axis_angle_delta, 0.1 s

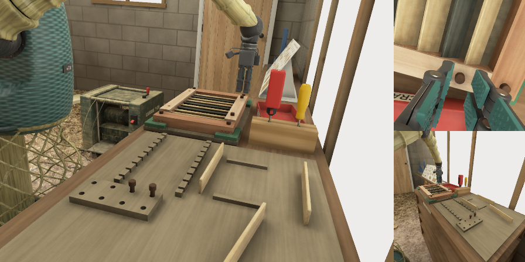R 833 169 102, 0 1 -100, 21 98 0, 25. Base. Camera 693 -976 344, -3 93 -36, 100 6 7

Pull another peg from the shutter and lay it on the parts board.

position: 0.1 0.0 -2.1; gripper: 2.2
base: 0.0 0.0 0.0
